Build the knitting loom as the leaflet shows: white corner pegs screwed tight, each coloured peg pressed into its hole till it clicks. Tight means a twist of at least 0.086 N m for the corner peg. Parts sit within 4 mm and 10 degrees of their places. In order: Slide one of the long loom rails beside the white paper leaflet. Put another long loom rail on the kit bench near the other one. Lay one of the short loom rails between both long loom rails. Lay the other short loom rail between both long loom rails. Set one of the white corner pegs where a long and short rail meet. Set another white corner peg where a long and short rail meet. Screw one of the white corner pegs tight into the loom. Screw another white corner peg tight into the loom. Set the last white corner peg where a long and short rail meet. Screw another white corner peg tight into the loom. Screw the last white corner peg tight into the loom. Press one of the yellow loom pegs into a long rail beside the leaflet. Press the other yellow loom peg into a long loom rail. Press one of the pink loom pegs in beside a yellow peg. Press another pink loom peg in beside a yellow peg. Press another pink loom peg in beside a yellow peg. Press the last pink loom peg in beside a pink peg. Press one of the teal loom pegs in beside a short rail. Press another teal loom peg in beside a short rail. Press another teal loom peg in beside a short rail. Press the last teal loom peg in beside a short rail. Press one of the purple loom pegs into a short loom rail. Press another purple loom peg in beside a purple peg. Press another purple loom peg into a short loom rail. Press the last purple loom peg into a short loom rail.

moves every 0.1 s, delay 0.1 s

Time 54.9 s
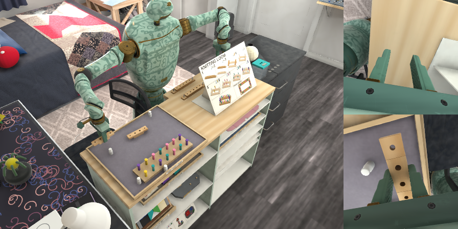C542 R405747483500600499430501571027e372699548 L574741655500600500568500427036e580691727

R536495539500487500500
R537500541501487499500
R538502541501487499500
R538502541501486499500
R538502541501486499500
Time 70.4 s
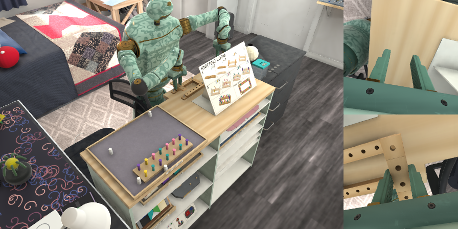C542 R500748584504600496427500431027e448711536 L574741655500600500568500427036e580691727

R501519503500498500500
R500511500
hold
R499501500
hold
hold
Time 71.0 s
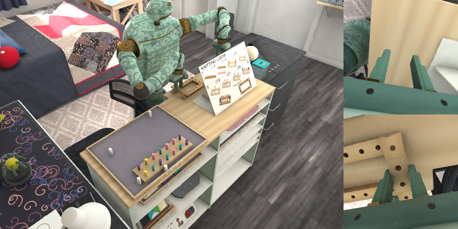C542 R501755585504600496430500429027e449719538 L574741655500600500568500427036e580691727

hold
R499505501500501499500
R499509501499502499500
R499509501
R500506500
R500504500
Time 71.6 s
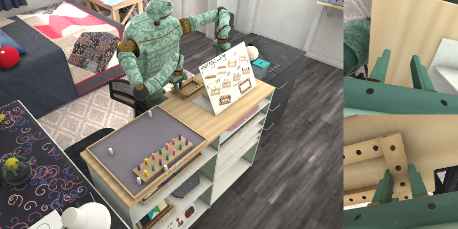C542 R501757586505600495428500430027e449721538 L574741655500600500568500427036e580691727

R500502499
R500503500
R500505500
R499507500
R499507499
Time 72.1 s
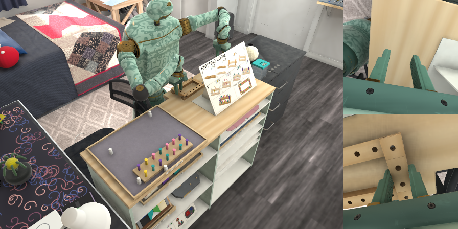C542 R501759586505600495428500430027e448722539 L574741655500600500568500427036e580691727

R499504500501499500500
R498502502501500501500
R498501502501501502500
R499501501502500502500
R500502500503500502500
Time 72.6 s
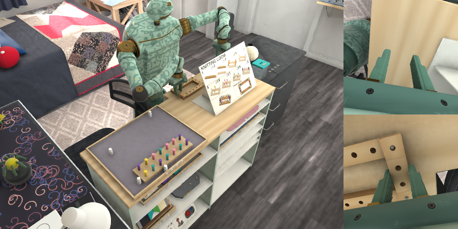C542 R500760586503600497428500430027e448724539 L574741655500600500568500427036e580691727

R500503500502501502500
R500504500
R500505500
R499506500
R500506500e499505502
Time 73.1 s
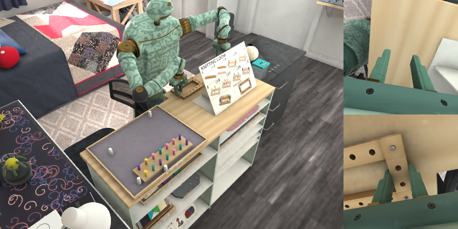C542 R500762586501600499428500431027e447725539 L574741655500600500568500427036e580691727

hold
hold
hold
R500502500500500499517
hold
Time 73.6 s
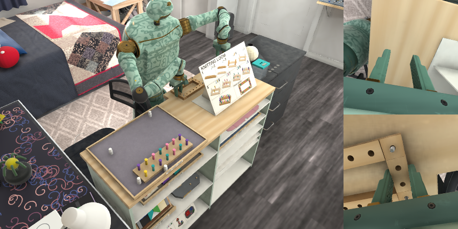C542 R500763586500600499428500431027e447726540 L574741655500600500568500427036e580691727

hold
hold
R499496501
R499486501
R500474500
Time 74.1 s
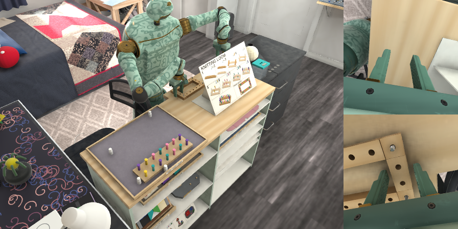C542 R500761586501600499428500431044e447726540 L574741655500600500568500427036e580691727

R499464499
R494463489499504500497
R485470474498509499500e477469486
R477482462498513498500
R473494456497515498500
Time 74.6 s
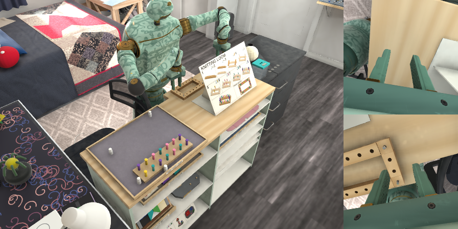C542 R496744578503600497422500438041e444709534 L574741655500600500568500427036e580691727

R472500453496516498495
R471501453496516498500
R471501452496517499497
R471502452496517499500e454499504
R471502452495516499497e458500507
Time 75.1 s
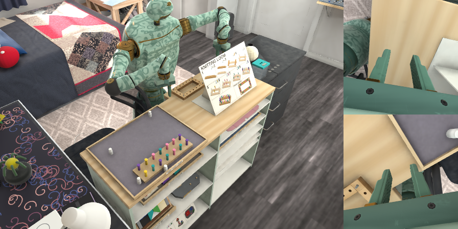C542 R480743553504599490407501465033e415707531 L574741655500600500568500427036e580691727

R470502452495516499500
R472501454495516500497
R474501458495514500500
R479502466496511500500
R485502476497508500500
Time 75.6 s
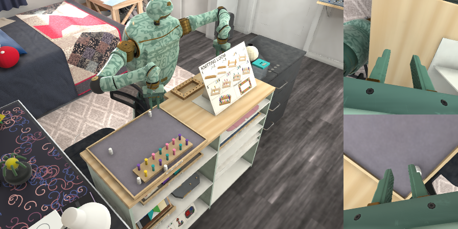C542 R465743529502598481400500492027e395706536 L574741655500600500568500427036e580691727

R491501486498505500500
R496501494
hold
hold
B501500501
B504499510
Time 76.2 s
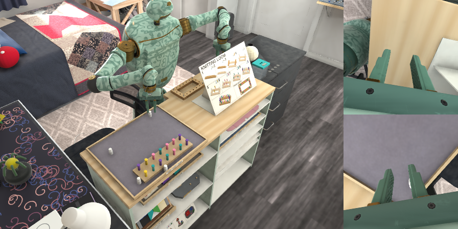C542 R462743523501598479400500498027e391706537 L574741655500600500568500427036e580691727

B509499524
B514499535
B516499538
B514499533
B509499521
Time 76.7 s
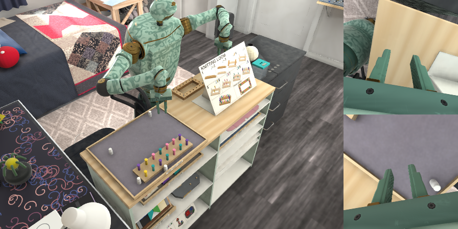C542 R480743521503598479401500488027e407706528 L578741662500600500575500434036e578691734

hold
hold
hold
hold
R497501490499501500500
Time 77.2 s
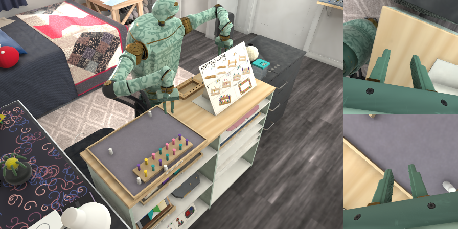C542 R486743520503598479401500485027e414706524 L580741665500600500577500437036e576691737

R492501479497503500500
R488501468496504499500
R486501459495505499500
R484501452494506499500
R482501448493506500500
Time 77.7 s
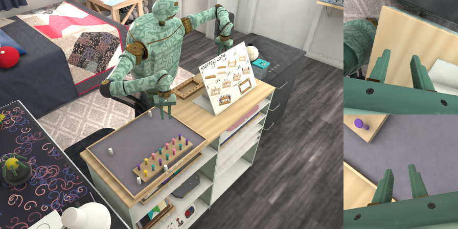C542 R482743507503597474400500491027e409705526 L580741665500600500577500437036e577691737

R481500447492506500500
R482500447492506500500
R482500447492506500500
R481500447493507500500
R481500447493507500500
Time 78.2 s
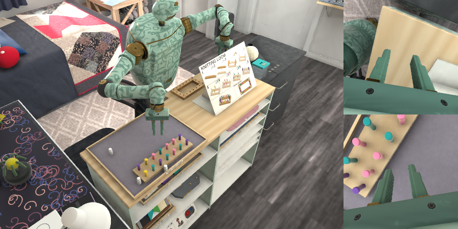C542 R472743478499593462400500502027e407706527 L580741665500600500577500437036e576691737

R482501447492506500500
R482500448492506500500
R482500448492506501500
R482500447492506501500
R482500448492507501500
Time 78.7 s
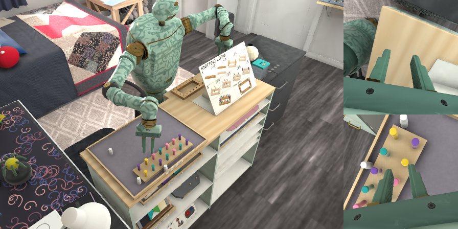C542 R461743449493587452401500515027e414709525 L580741665500600500577500437036e576691737

R483500453492506501500
R486500459493505501500
R490499469494504501500
R494500479496502501500
R497500489497501501500
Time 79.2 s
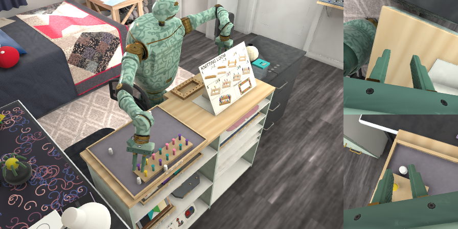C542 R452742425486582444403500525027e431707522 L580741665500600500577500437036e577691737

hold
hold
hold
hold
hold
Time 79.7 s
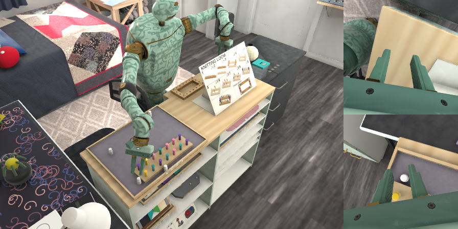C542 R452742422484580442403500526027e435706521 L580741665500600500577500437036e577691737

hold
R500500501
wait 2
R500501500
R500502500
R500509500500501500500
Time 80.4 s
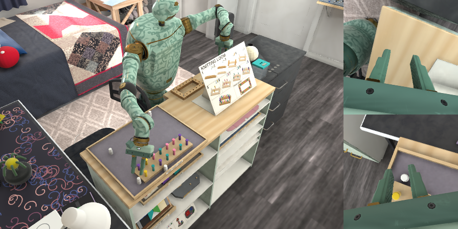C542 R452742422485580442403500526027e435706521 L580741665500600500577500437036e577691737

R500518501
R501524501500501500500
R500526500500502500500
R500523500
R500518501500501500500
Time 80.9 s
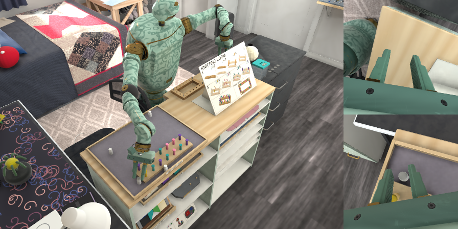C542 R452753422483580443404500529027e437710522 L580741665500600500577500437036e577691737

R500511501
hold
hold
R500501500501500500481
hold
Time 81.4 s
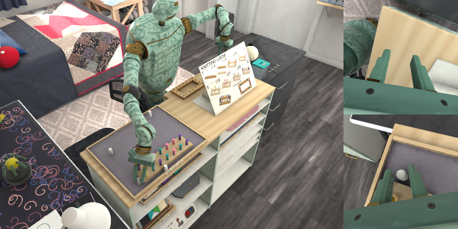C542 R452756422483581444404500529021e438711522 L580741665500600500577500437036e577691737

R500501500
hold
hold
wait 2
R499491500
R500480500
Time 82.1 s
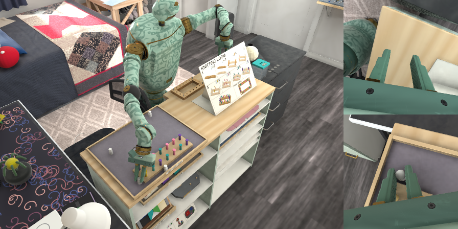C542 R452757422483581444404500529017e439711522 L580741665500600500577500437036e577691737

R501468503500499500500
R503463507500497500500
R507471517499491500500e463495500
R512483528500486500500
R513494535501483500500
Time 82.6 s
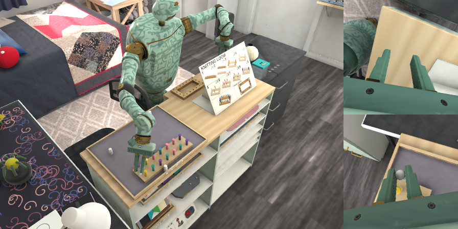C542 R454741426486580442403500523017e429708522 L580741665500600500577500437036e577691737

R515499536501482499500
R516502536501481500500
R516502537501481500500
R516501538501481500500
R515501538501481500500
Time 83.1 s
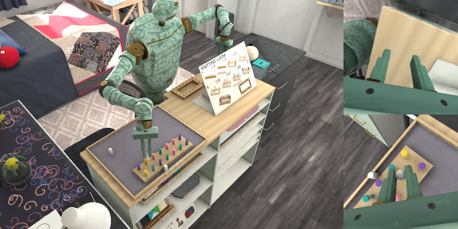C542 R463739447508580440401499486017e403706528 L580741665500600500577500437036e577691737

R516502537501482500500
R516502537501482499500
R516502538501481499500
R515502538501481500500
R515501538501481500500
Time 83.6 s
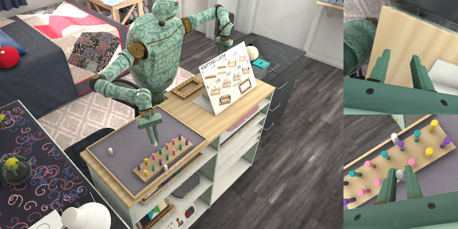C542 R472739468528580447412499453017e393700533 L580741665500600500577500437036e577691737

R515502539501481500500
R515502539501482500500
R515502539501481500500
R515502538501481500500
R515501539500481500500
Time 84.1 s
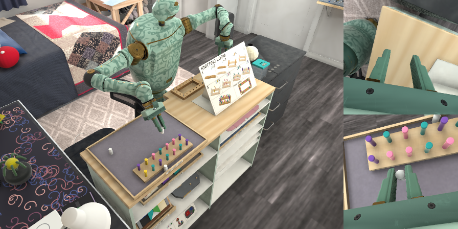C542 R479739486542581458430499428017e389696536 L580741665500600500577500437036e577691737

R515501539500481500500
R514502539501482500500
R514502539501482499500
R514501539501481500500
R513501539500481500500
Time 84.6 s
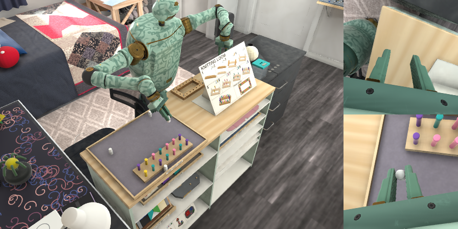C542 R488739508554581475459500409017e387694538 L580741665500600500577500437036e577691737

R513501539500482500500
R513501539501482500500
R513501539501482500500
R513502539500482500500
R513502539500482500500
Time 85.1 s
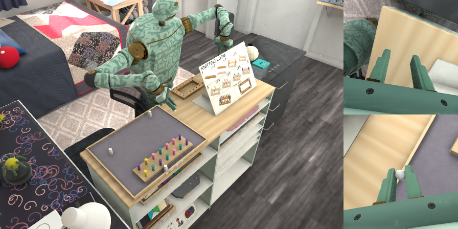C542 R495739529559581496493500400017e390697535 L580741665500600500577500437036e577691737

R512501539501482500500
R512501539501482500500e518511490
R512501539500482500500e522512489
R512501540500482500500
R515502542501482500500
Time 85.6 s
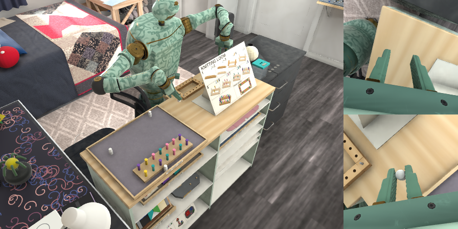C542 R503739553556581518531499405017e403707528 L579741665500600500577500437036e577691737

R519501545501483500500
R522501547500485500500
R525501548500487499500
R528500546500490499500
R530500544501493500500
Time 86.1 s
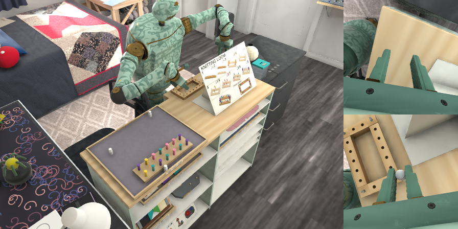C542 R515740578549581533557500418017e433718524 L580741665500600500577500437036e577691737

R532501543501496500500
R533501542
R534500540
R534501539
R529509533
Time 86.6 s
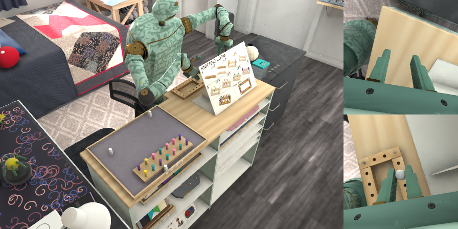C542 R534740601546581536561500421017e466720531 L580741665500600500577500437036e577691737

R523518525
R513521514
R504519504
R500512499
R500505499
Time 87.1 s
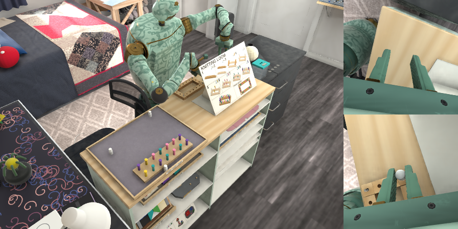C542 R542748610547581536561500421017e473727537 L580741665500600500577500437036e577691737

R500502500
hold
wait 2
R499501500
R498501500
hold
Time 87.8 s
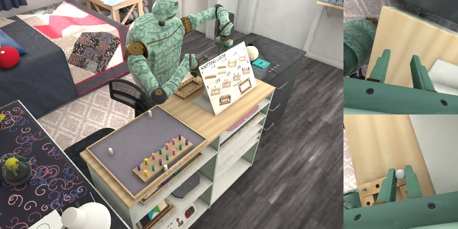C542 R542748610547581536561500421017e472727537 L580741665500600500577500437036e577691737

hold
hold
R499503500
R498504500
R499505500
R500506500
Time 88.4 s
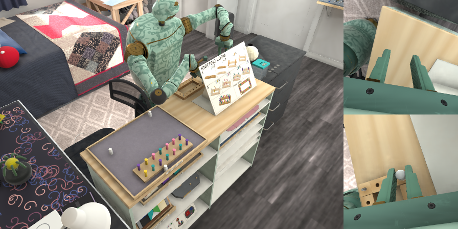C542 R542749610547581536561500421017e472728537 L580741665500600500577500437036e576691737

R500506500500505500500
R500505500500511500500
R499505500500513500500
R500505499500513500500
R500506500500512500500
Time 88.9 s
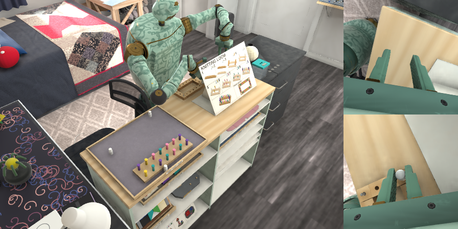C542 R542752610551581530550500413017e472729538 L580741665500600500577500437036e576691737

R500505500499510500500
R500504500
R500503500500502500500
hold
hold
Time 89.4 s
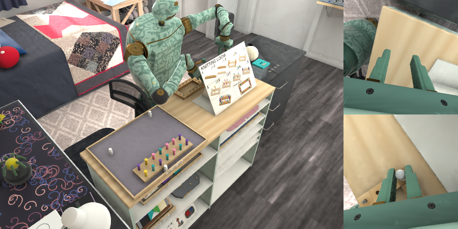C542 R542753610555580522536500407017e474729539 L580741665500600500577500437036e577691737

hold
R500502500500499500516
hold
hold
hold
R499498500
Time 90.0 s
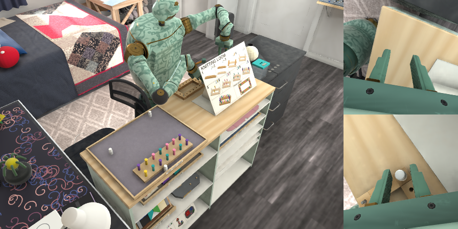C542 R542753610555581522537500407033e474729539 L580741665500600500577500437036e577691737

R499487500
R498475499
R492474491500500501500
R484479480499499502500e486480483
R475488468
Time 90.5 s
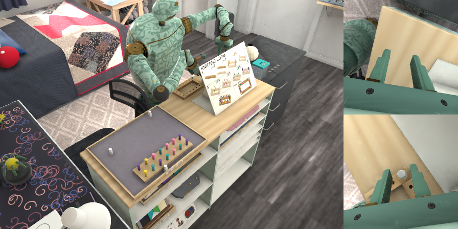C542 R540743607555581522537500407033e473720534 L580741665500600500577500437036e576691737

R470497460499499502500
R467501457499498503500
R466502456499498503500
R466503456499498503500
R466503456499498503500
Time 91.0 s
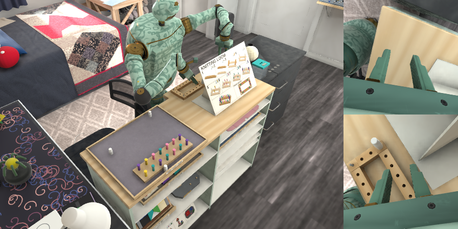C542 R524741587551583522540500408033e449718525 L580741665500600500577500437036e576691737

R466502455498499503500
R467502455498500503497
R469503455499501503500
R471503453499502503500
R473502450499505503500
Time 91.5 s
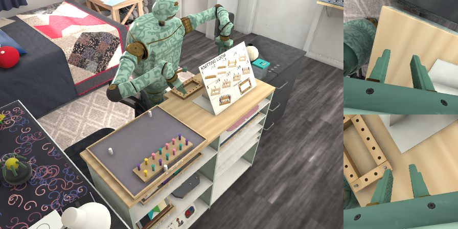C542 R505741560547586521540500408030e409708526 L580741665500600500577500437036e576691737

R476502449499508503500
R480502448498512502500
R484502447498515502500
R489503450499516502500
R493503453500518502500
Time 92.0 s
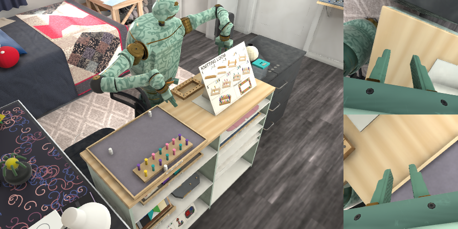C542 R494741535546588511524500403030e396701531 L580741665500600500577500437036e576691737

R496502455500519502500
R497502457499519502500
R497502458499519502500
R497502458499519501500
R497502458500518501500
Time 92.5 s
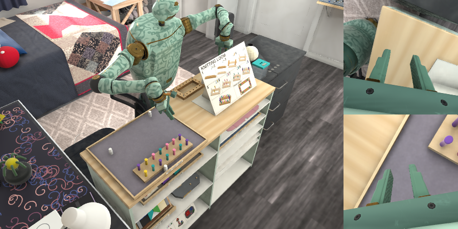C542 R491742508544590494486501401030e398702531 L580741665500600500577500437036e577691737

R497502458500518502500
R497502459500519502500
R497502459499519501497
R497502459499519501500
R497502459500519501500
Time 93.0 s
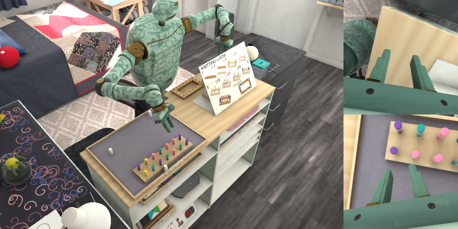C542 R489743487538591482456500410027e404705528 L580741665500600500577500437036e577691737

R497502459500519501500
R497502459500519501500
R497502459500519501500
R497502459500519501500e531498492
R497502459500519501500
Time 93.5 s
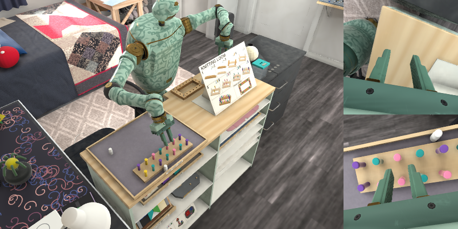C542 R486743461526592471425501434027e420708523 L580741665500600500577500437036e577691737

R497502460500518501500
R498502464500517501500
R498501468500515501500
R499501476500511501500
R500501485499508501500
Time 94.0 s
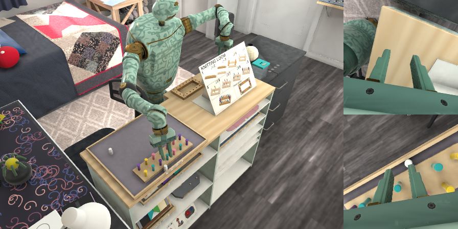C542 R484744443516593467409501458027e437706521 L580741665500600500577500437036e577691737

R500500492
hold
hold
hold
hold
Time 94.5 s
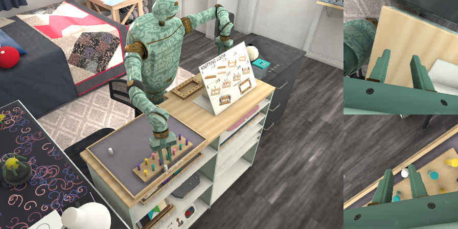C542 R484744438513593466407500464027e445703522 L580741665500600500577500437036e577691737

hold
R501501501
hold
R500500501
hold
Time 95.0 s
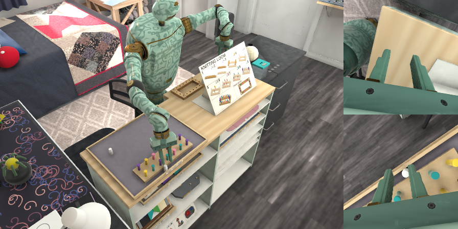C542 R484744439513593466407500464027e444703522 L580741665500600500577500437036e577691737

hold
hold
R499503500501498500500
R498507501501495500500
R498513502501494501500
R497518501501495501500
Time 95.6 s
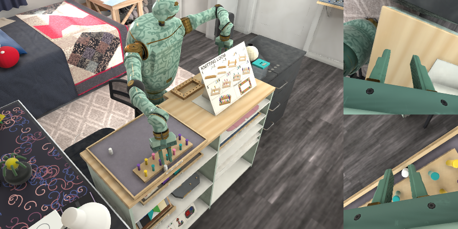C542 R484746439514593467408500460027e445704522 L580741665500600500577500437036e577691737

R498521500
R499523500
R500520501
R500515501
R500508500
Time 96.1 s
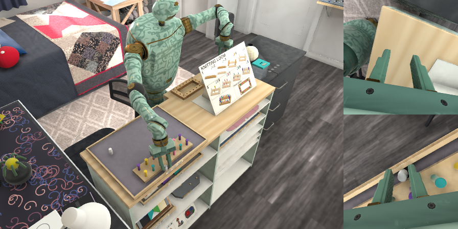C542 R483756439515594469410500457027e445708522 L580741665500600500577500437036e577691737

hold
hold
R499500500500499500481
hold
hold
